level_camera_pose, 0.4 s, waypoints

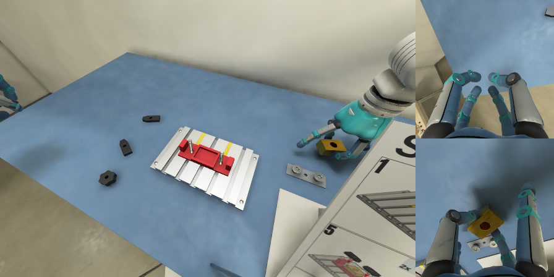R 312 310 217, 1 100 1, -6 1 -100, 28, tips 0 -21 123, 80 0 121, 0 21 123, -76 0 121. L -407 196 238, -16 87 47, 97 23 -9, 21, tips 0 17 123, 18 0 123, 0 -17 123, -18 0 123. Base. Head -6 52. Camera 353, 0 79 61, 100 0 0
R578577304501600501494501400028t500500500i500500500m500500500r500500500 L398549310484587547597523491021t500500500i500500500m500500500r500500500 B500500500 E500500

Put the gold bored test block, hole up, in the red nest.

R545560302501600501479501402014t500517491i504500497m500476487 Lt500499500m500500499
